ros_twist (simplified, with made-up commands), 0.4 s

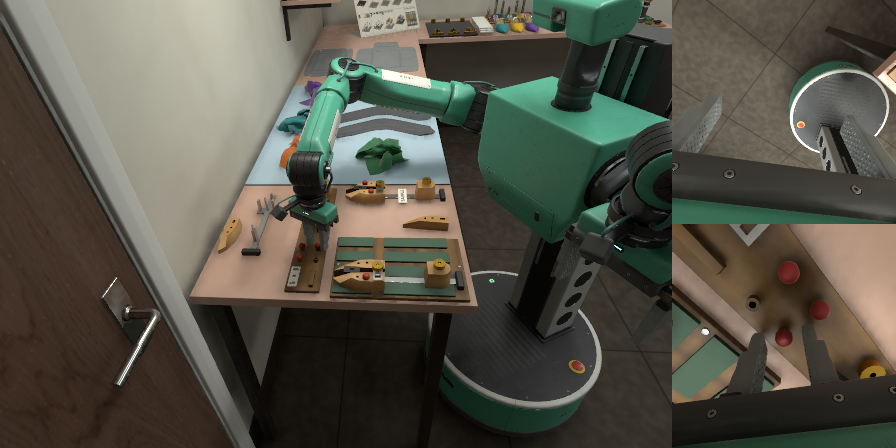R 643 -105 853, 0 0 -100, 52 -85 0, 33. L 399 399 1058, 0 0 -100, 0 -100 0, 110. Base. Camera 828 599 1492, -25 -74 -63, -93 37 -7

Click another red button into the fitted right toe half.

right_twist: {linear: {x: 0.000, y: 0.000, z: -0.001}, angular: {x: 0.00, y: 0.00, z: 0.00}}
right_gripper: {position: 0.005}
left_twist: {linear: {x: 0.000, y: 0.000, z: 0.000}, angular: {x: 0.00, y: 0.00, z: 0.00}}
left_gripper: {position: 0.110}
cmd_vel: {linear: {x: 0.000, y: 0.000}, angular: {z: 0.000}}
